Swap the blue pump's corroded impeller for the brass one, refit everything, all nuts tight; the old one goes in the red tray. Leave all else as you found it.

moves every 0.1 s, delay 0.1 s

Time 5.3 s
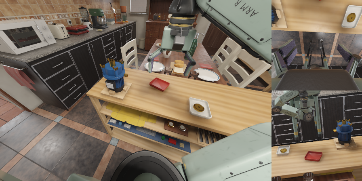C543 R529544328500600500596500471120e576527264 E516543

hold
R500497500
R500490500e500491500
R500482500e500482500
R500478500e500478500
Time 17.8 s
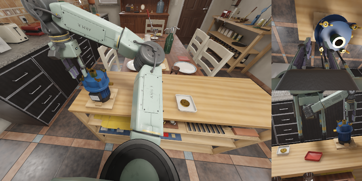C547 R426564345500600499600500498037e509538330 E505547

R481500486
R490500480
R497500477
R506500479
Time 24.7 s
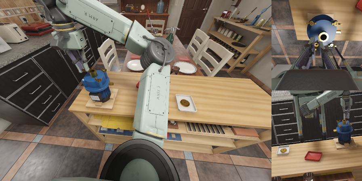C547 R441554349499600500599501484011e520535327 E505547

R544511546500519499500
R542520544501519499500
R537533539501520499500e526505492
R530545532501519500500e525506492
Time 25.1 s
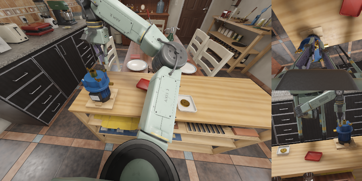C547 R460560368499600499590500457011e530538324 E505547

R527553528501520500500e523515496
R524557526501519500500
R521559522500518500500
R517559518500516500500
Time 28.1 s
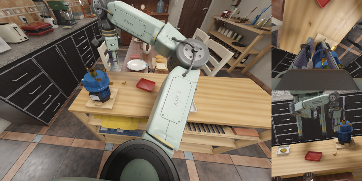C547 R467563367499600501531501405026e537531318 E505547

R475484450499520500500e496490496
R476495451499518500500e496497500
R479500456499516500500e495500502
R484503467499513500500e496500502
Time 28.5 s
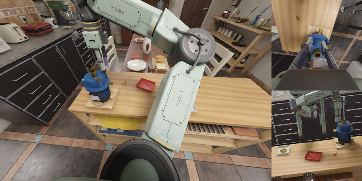C547 R456555345500600501499501400026e535526315 E505547

R488505477499509500500
R494504488
R498502496
hold
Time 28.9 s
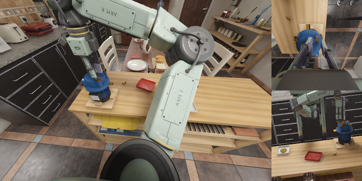C547 R451556336500600501489501401026e534525315 E505547

R500501501
hold
hold
R500507500
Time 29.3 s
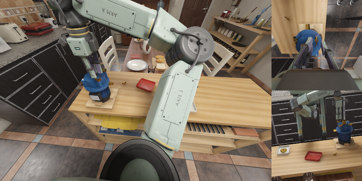C547 R451556336500600500489500401026e534525315 E505547

R500515500
R500518500
R500516500
R500511500
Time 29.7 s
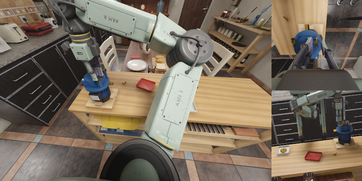C547 R451562336500600500489500401026e535528316 E505547

R500508500
hold
hold
R500500500500500500474
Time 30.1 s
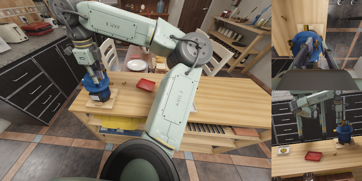C547 R451565336500600500489500401026e536529316 E505547

hold
hold
hold
hold
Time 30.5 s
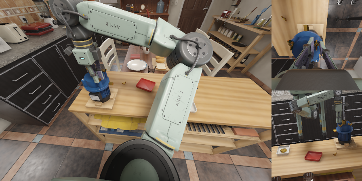C547 R451565336500600500489500401012e536529316 E505547

hold
hold
hold
hold
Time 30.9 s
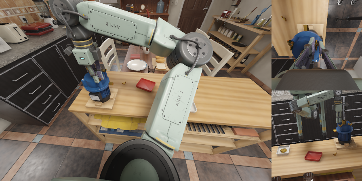C547 R451565336500600500489500401011e536529316 E505547

hold
R500499500500478500500
R500499500500455500500
R500499500500444500500
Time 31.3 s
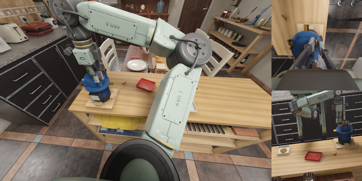C547 R451565336500600500510500400011e535533319 E505547

R500499501500444500500e496517511
R500499501500444501500e497510506
R500499501499443501500e499503502
R500499501500442500500e500498499
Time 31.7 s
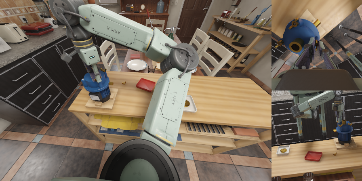C547 R452565336500600500580500440011e534538323 E505547

R499499501500444500500e499500501
R499499501500443500500e499499500
R499499501500443500500e500497499
R499499501500443501500e499501501
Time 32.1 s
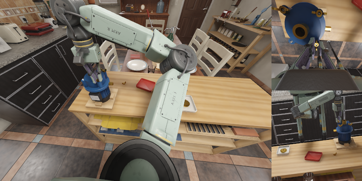C547 R452565337500600500598500517011e534538323 E505547

R499499501500444501500e499500500
R499499501500444501500e497506504
R499499500500447501525
R499499500500465500500
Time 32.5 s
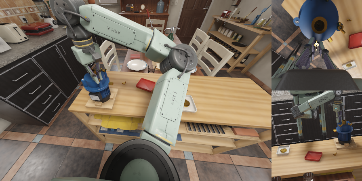C547 R452565337500600500555500583011e533541325 E505547

hold
R500500500500498500500
hold
hold
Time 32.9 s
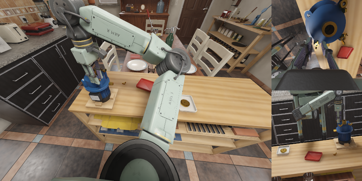C547 R451565337500600500537500593037e532543326 E505547

hold
hold
R486498497
R474496492
R476497485
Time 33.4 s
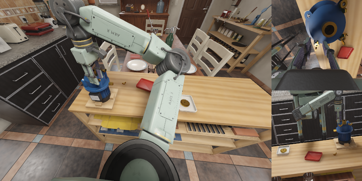C547 R448564336500600500537500593036e527541327 E505547

R488499480
R502499479
R511500480
R519500486e519500493
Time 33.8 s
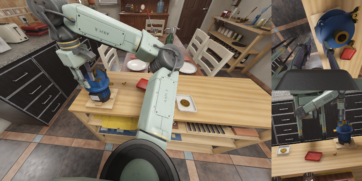C547 R444564328500600500537500593037e527540326 E505547

R522500492
R522499503
R518500514
R511500521
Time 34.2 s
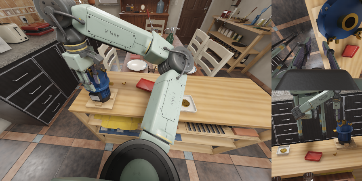C547 R453564327500600500537500593036e535542324 E505547

R503501523
R493501520
R483500515
R477500508
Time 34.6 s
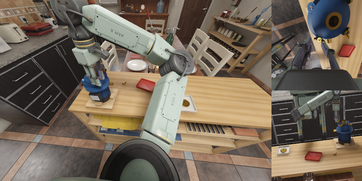C547 R453564335500600499537501593035e532543326 E505547

R475500501
R481500490
R488500482
R497500477
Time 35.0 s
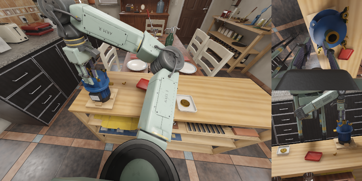C547 R444564334501600500537500593037e525541327 E505547

R506500478e509496495
R515499483
R520499489
R522500499
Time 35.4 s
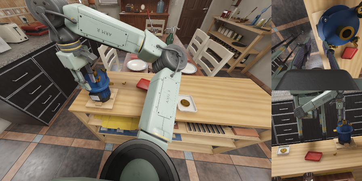C547 R446564326500600500537500593037e529540326 E505547

R521500508
R516500517
R508500522e507497495
R497501522e500487494
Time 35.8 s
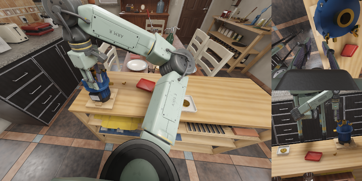C547 R454564328500600500537500593036e535543324 E505547

R487500518e491486498
R479500512
R476500506
R479500495
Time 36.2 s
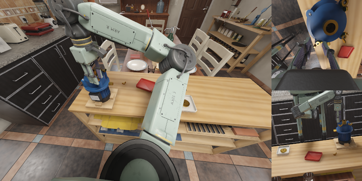C547 R449564336500600499537501593036e529538324 E505547

R485500485
R492500478
R499500476
R509500481
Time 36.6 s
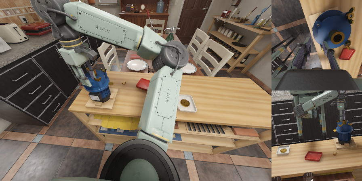C547 R444564330500600500537500593037e527536325 E505547

R518499488
R524500495
R524500501
R519500512e515505495
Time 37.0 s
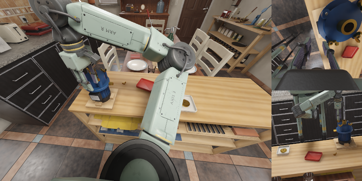C547 R451564326500600500537500593036e535538322 E505547

R511500520
R501500523
R491500521
R482500516
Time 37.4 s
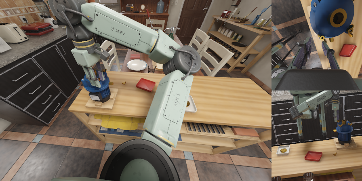C547 R454563333500600499537501593036e535539323 E505547

R479500509
R479500499
R481500489
R486500481
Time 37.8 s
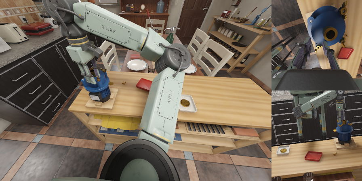C547 R446563335500600499537500593037e527537325 E505547

R494500477
R505500479
R516500484
R522500491e522502492
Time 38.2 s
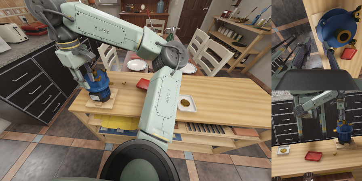C547 R445563327500600500537500593037e530537324 E505547

R524500496
R520500507
R514500517
R506500523
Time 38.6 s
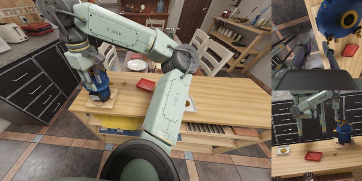C547 R454563327500600500536500593036e536539322 E505547

R497500523
R487500517
R481500511
R479500502
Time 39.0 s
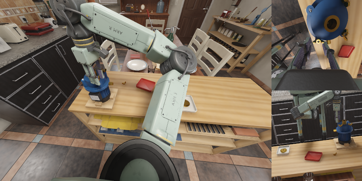C547 R451563336500600499537501593036e531539324 E505547

R482501497
R495501501
R509500508
R515500506
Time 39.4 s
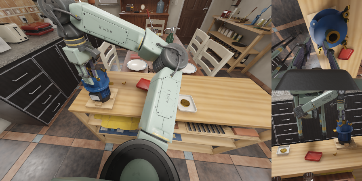C547 R447564337501600500537500593036e529539325 E505547

R513500499
R508500497
hold
hold
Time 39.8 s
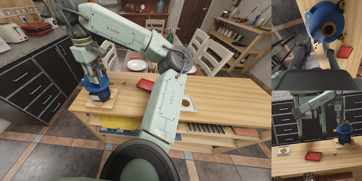C547 R451564337500600500537500593036e532540324 E505547

R499500500500500500464
hold
R500500500
hold
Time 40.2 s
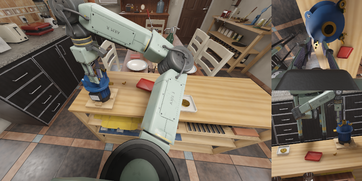C547 R451564337500600500537500593025e532540324 E505547

hold
hold
hold
hold
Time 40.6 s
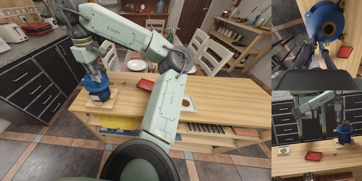C547 R451564337500600500537500593012e532540324 E505547

hold
hold
hold
R500498500
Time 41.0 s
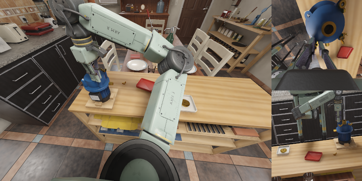C547 R451564337500600500537500593011e532540324 E505547

R500497500e500495498
R500497500
hold
hold
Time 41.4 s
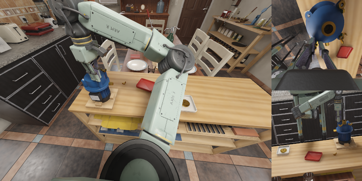C547 R451563337500600500537500593011e532539324 E505547

hold
R502489500500501500500
R506482500500504500500
R523490499500513500500
R541507499500523500500
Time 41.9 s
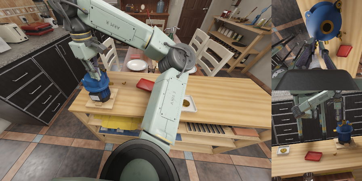C547 R452559337500600500539500592011e533537323 E505547

R551522499500529500500
R550531499499530500500e550514472
R547535499499530500500e547513468
R546536500500530499500e545501458
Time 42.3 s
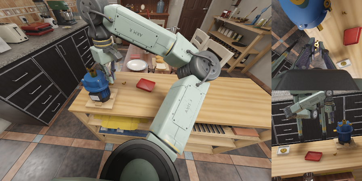C547 R474568336499600500574500567011e556542309 E505547

R546536499500530499500e540499455
R546536499500530500500e537507457
R545536499500530500500e533515461
R546537499500530500500e529516461
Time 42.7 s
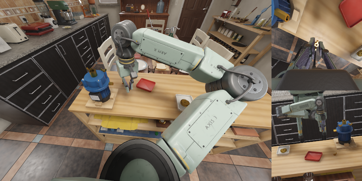C547 R493584336500600500596500529011e572545291 E505547

R547537499500530500500e526516460
R545536499500529500500
R536538499500524499500
R526538499500517499500
